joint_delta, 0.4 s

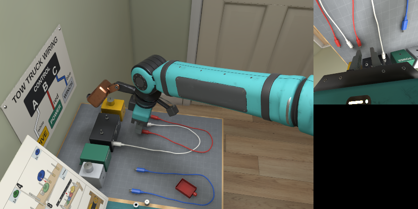R joints 53 10 99 5 62 -28, 510 -561 60, 16 -8 -98, 45 89 0, 26. Camera 601 22 780, -17 -67 -73, -97 24 0

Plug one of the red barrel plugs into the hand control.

R520497505500501490500
